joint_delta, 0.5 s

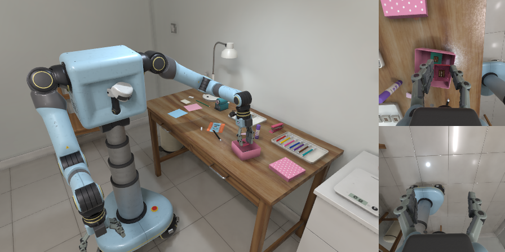R joints 29 0 85 0 -115 0, 507 -241 20, -5 0 -100, 0 -100 0, 104. L joints 6 59 101 57 -87 0, 434 514 85, 19 1 -98, -16 -99 -5, 38. Torso joints 403. Camera 1073 -269 755, -71 49 -50, 57 82 -1

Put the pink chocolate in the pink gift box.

R500499500498500499500 L402620486613624452497
